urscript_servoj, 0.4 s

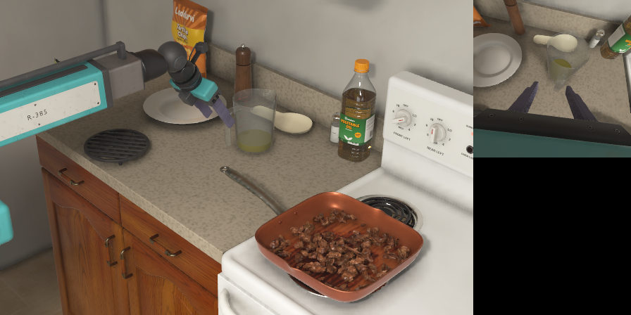R joints 5 93 70 6 -58 169, 791 -37 119, 57 5 -82, 8 -100 0, 72. Torso joints 701. Camera -393 -1410 1060, 58 64 -51, 74 -67 0
servoj([0.0831, 1.6247, 0.070, 0.1098, -1.0197, 2.9502])
rq_move(112)
set_torso([0.701])

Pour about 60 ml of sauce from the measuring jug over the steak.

servoj([0.0896, 1.6173, 0.074, 0.1110, -1.0122, 2.9461])
